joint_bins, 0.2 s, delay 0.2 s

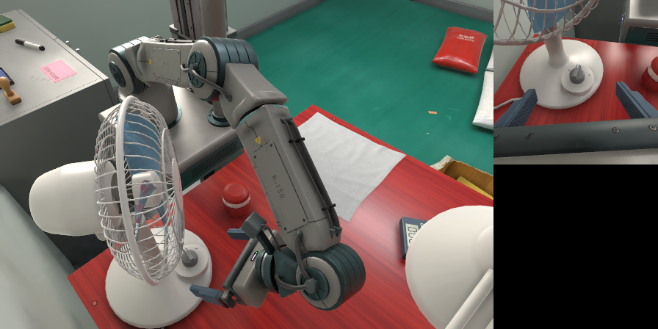R joints -90 63 -23 56 -10 109 143, 236 496 101, 25 -78 -57, -95 -30 -1, 110. Torso joints 396. Camera 381 737 642, -46 -50 -73, -72 70 -3

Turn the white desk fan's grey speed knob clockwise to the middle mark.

done
